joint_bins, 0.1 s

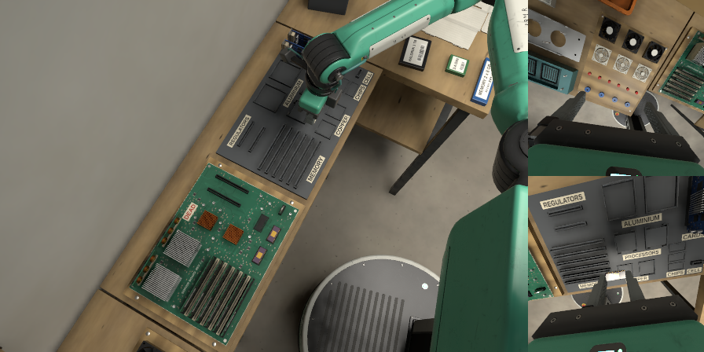R joints 70 83 -84 125 -100 80 -124, 421 -409 81, 0 0 -100, -23 -97 0, 35. L joints 91 65 -82 115 94 -98 51, 510 333 224, 0 0 -100, 0 -100 0, 110. Torso joints 639. Base. Camera 399 97 981, 10 -33 -94, -96 -27 0

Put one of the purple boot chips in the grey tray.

126 137 129 123 131 125 114 0 128 128 128 128 128 128 128 255 128 128 128 128
